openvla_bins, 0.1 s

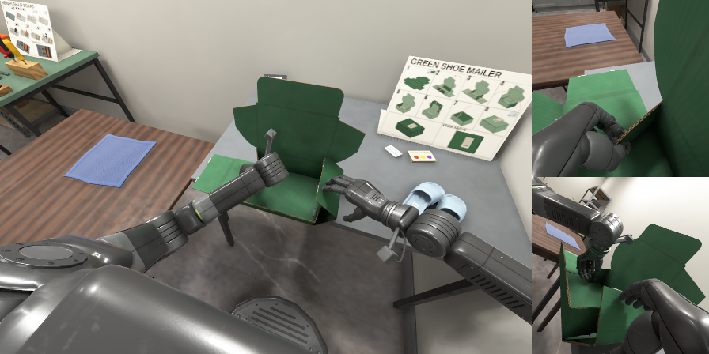R 197 73 591, -30 23 93, -55 -84 3, 84, tips 15 -3 124, 21 97 126, 4 96 125, -13 97 121, -27 96 106. L -23 -8 753, 32 15 94, 94 5 -33, 0, tips 20 -44 123, 20 -57 125, 5 -56 125, -12 -46 119, -28 -53 109. Base. Head 20 51. Camera 625, -1 -62 -79

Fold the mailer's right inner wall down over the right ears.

124 131 125 128 137 140 225 128 128 128 128 128 128 128 128 128 128 128 128 128 128 128 128 128 128 128 128 128 0 128 128 128 128 128 128 128 128 128 128 128 128 128 128 128 128 128 128 128 128
